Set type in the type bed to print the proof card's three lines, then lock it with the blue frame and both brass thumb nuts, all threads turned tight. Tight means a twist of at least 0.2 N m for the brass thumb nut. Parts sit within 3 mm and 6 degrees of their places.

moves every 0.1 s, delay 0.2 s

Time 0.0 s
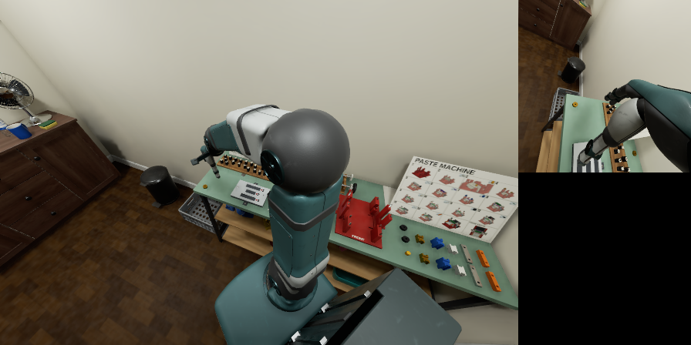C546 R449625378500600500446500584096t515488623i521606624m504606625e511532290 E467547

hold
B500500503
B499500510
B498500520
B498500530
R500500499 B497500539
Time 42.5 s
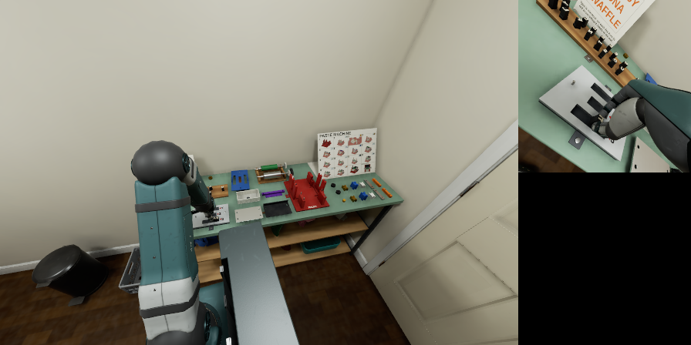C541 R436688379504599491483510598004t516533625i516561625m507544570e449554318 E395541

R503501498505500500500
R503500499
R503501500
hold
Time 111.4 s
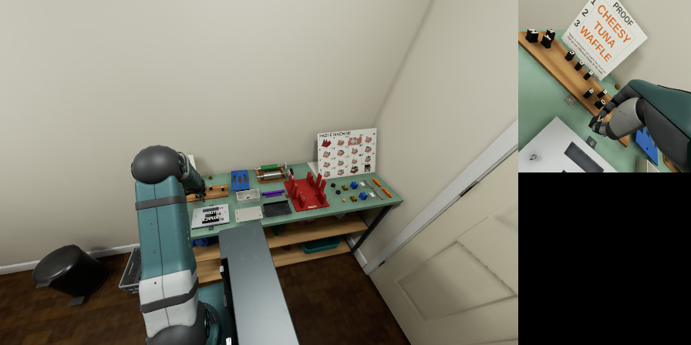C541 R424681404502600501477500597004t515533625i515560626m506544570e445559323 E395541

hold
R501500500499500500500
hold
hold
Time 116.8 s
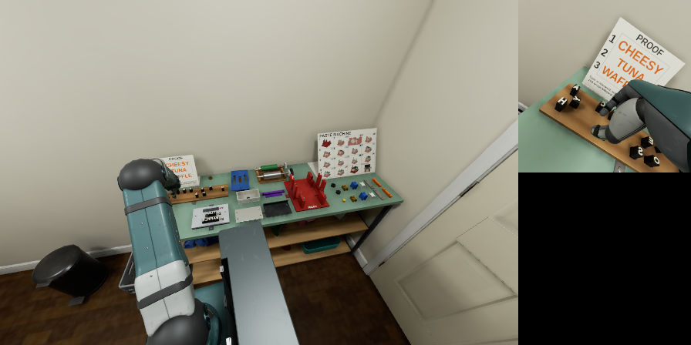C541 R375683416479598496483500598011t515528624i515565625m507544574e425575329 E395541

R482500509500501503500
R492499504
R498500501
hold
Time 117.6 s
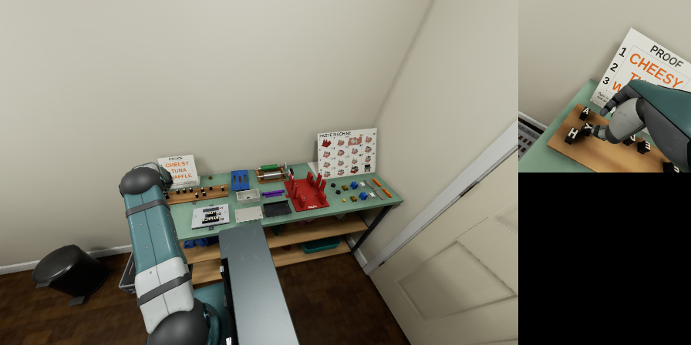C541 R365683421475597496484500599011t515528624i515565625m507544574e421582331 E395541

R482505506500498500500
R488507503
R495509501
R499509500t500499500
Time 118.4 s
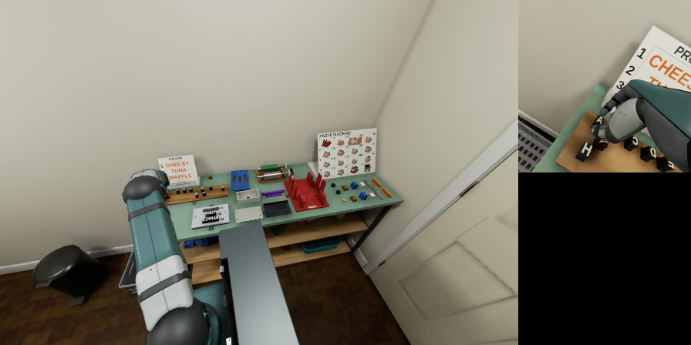C541 R358688423475597495481501598011t515528624i515565625m507544574e417591333 E395541

Rt500505500i500496500
R500500500
Ri500496500
Rt500504500i500496500
Rt500504500i500495500
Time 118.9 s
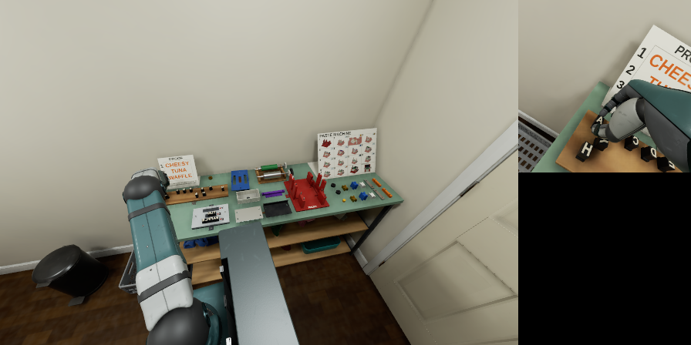C541 R358688423475597495481500598006t515532624i515562625m507544574e417591333 E395541

Rt500502499i500498499
Ri500498499m500500498
Rm500500497
Rt500503499i500497499
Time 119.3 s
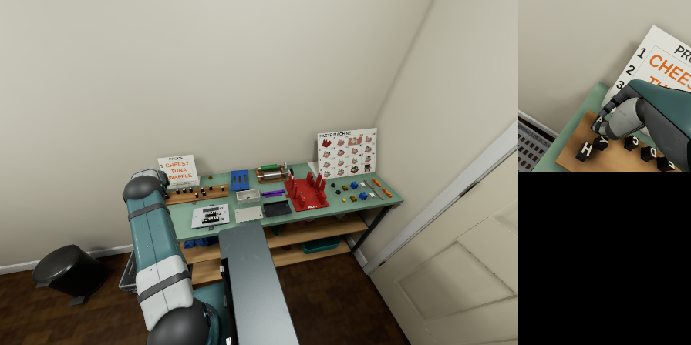C541 R358688423475597495481500598004t515533624i515561625m507544574e417591333 E395541

Rm500500497
hold
R500499501
R500497502
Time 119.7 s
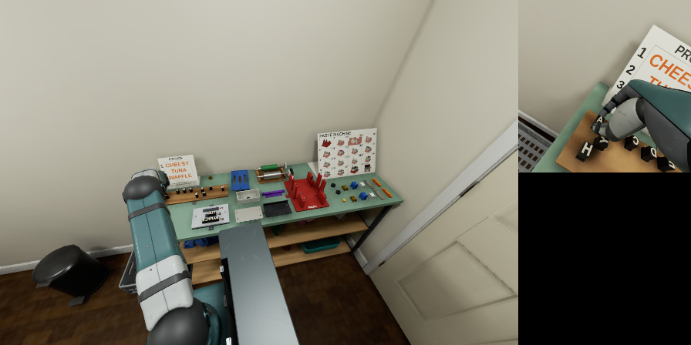C541 R358688423475597495481500598004t515533624i516561625m507544570e417591333 E395541

R499498503
R499501503
R500503502
R500503501
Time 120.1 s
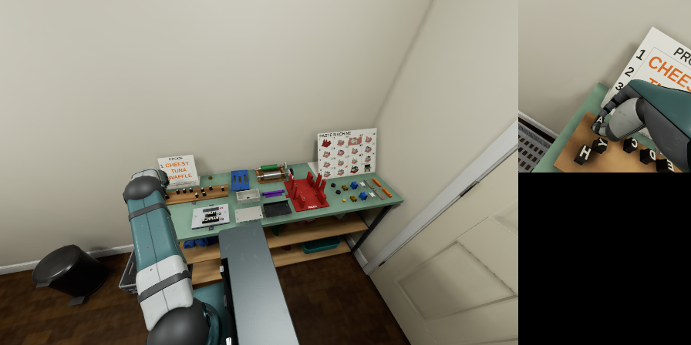C541 R358688424475597495481500598004t515533624i516561625m507544570e417592334 E395541

R500502500501498499500
R499501500501496497500
R499501500501493494500
R499501500502490493500
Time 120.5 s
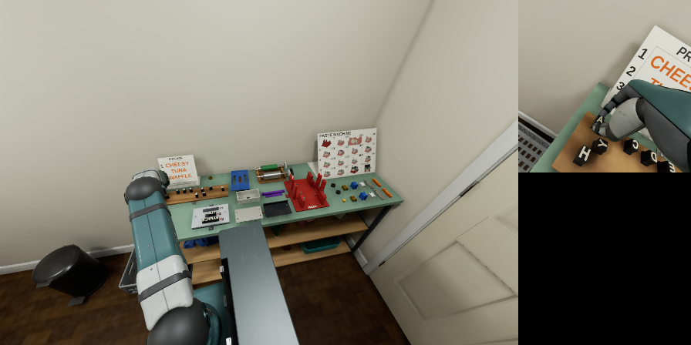C541 R358689424477597495478500598004t515533624i516560625m507544570e417593334 E395541

R498501500503489492500
R498501499503489492500
R498501499502490493500
R499501500502491494500
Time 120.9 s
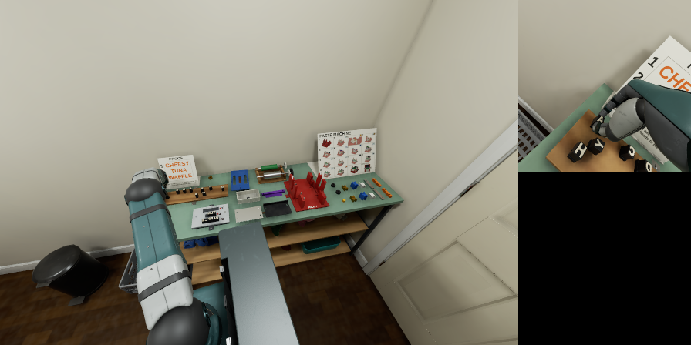C541 R357689424489599496463500593004t515533624i516560625m507544570e416594334 E395541

R499501500503492495500
R499501499503493496500
R499501499501495497500
hold
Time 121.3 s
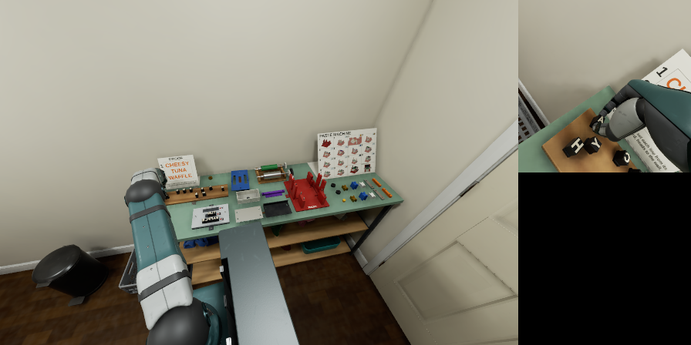C541 R357689424498600499452499588004t515533624i516560625m507544570e415595334 E395541

hold
R500500500500500500500
R500494500
R500482500
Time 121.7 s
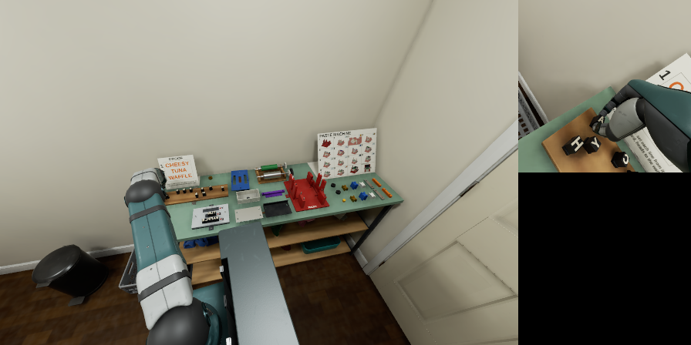C541 R357689424499600499450500587004t515533624i516560625m507544570e415596334 E395541

R509476497500501500500t501503500
R526479491500503500500
R541487487500504500500
R548495485500505500500
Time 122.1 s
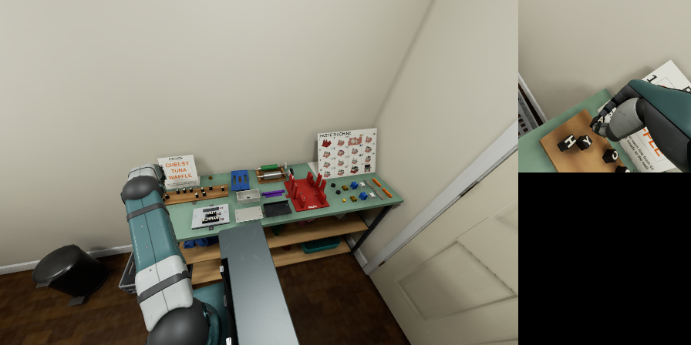C541 R363681422499600499452500588004t515532624i516560625m507544570e418586332 E395541

R550499483500506500500
R551500483499507500500
R552500484499507499500
R552501485499507499500
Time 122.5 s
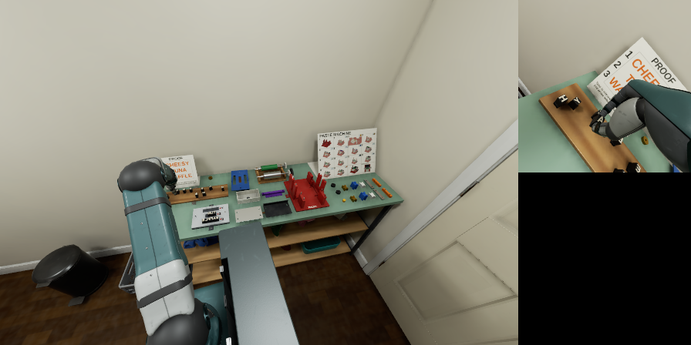C541 R384680415499600500460499592004t515533625i516560625m507544570e428571328 E395541

R552501484500507500500
R551500484500507500500
R550501485499508499500
R547503486499508499500
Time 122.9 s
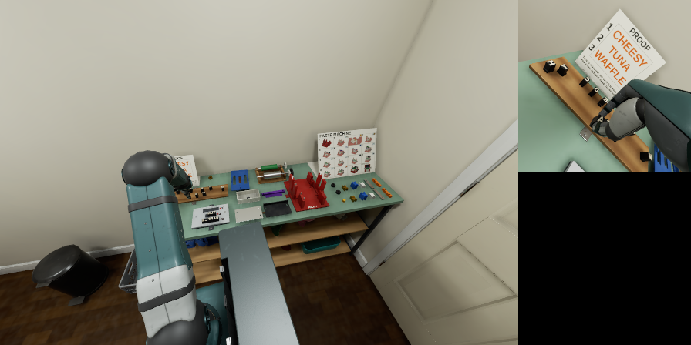C541 R406680408499600500471499596004t515533625i516560625m507544570e437563324 E395541

R540505488500506500500
R529505492500505500500
R517503496
R508501499
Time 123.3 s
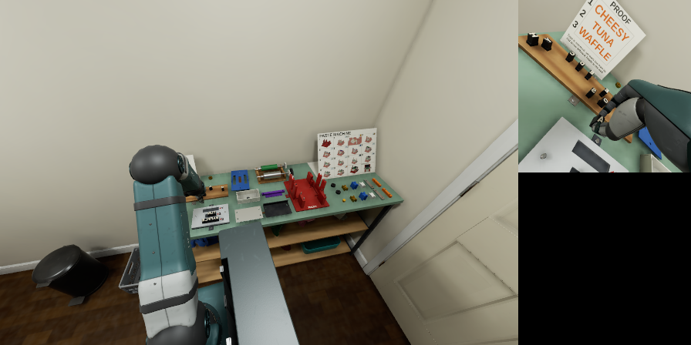C541 R422682402499600500480500598004t515533625i516560625m507544570e444559323 E395541

hold
R501500500
R500500500500500500500
R501501495498500500500
R503502486496500499500
